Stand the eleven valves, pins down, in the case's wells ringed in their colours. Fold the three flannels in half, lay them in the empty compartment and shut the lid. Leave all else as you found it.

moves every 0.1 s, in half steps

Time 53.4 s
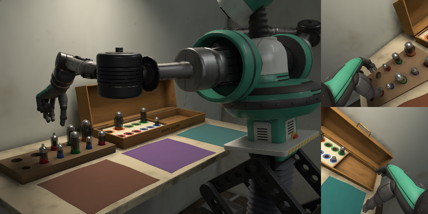C513 R557545625500600501427500568096t515488623i521606624m504606625r487607622l472604602e659493593 L417569501500600500577500436054t515488624i523419625m507419625r490459566l479460559e482521415

L458514416
L471538441
L483558466
L494568485
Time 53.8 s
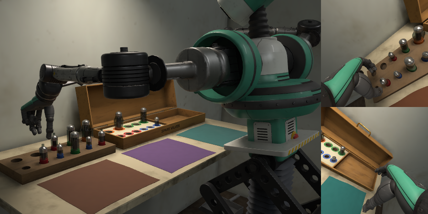C513 R557545625500600501427500568096t515488623i521606624m504606625r487607622l472604602e659493593 L412578490500600500576500436054t515488624i523419625m507419625r490459566l479460559e485521411

L498568496
L503562501
L503548501
L500534500
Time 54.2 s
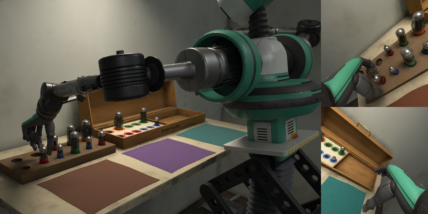C513 R557545625500600501427500568096t515488623i521606624m504606625r487607622l472604602e659493593 L412590490500600500577500436054t515488624i523419625m507419625r490459566l479460559e485522412

L500522500
hold
hold
hold
Lt500495500i500505500m500505500
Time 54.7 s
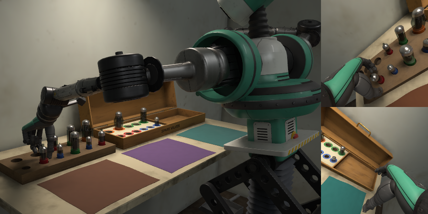C513 R557545625500600501427500568096t515488623i521606624m504606625r487607622l472604602e659493593 L412592490500600500577500436054t515488624i523419625m507419625r490459566l479460559e484523413

hold
Lt500495500i500505500m500505500
Lt500496500i500505500m500505500
Lt500496500i500505500m500505500
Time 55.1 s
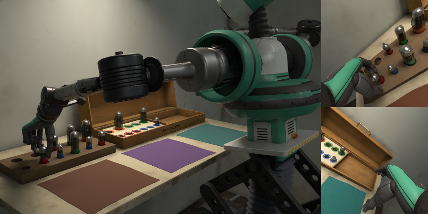C513 R557545625500600501427500568096t515488623i521606624m504606625r487607622l472604602e659493593 L412592490500600500577500436041t515482624i523426625m507426625r490459566l479460559e484523412

Lt500496500i500505500m500505500
Lt500496500i500505500m500505500
Lt500496500i500505500m500505500
Lt500496500i500505500m500505500
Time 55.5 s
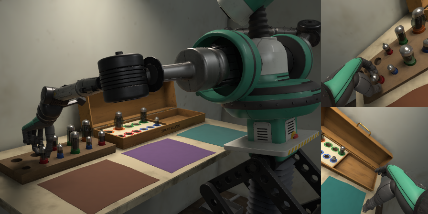C513 R557545625500600501427500568096t515488623i521606624m504606625r487607622l472604602e659493593 L412592490500600500577500436030t515477624i523433625m507433625r490459566l479460559e484523412

Lt500496500i500505500m500505500
Lt500496500i500505500m500505500
Lt500496500i500505500m500505500
Lt500496500i500505500m500505500
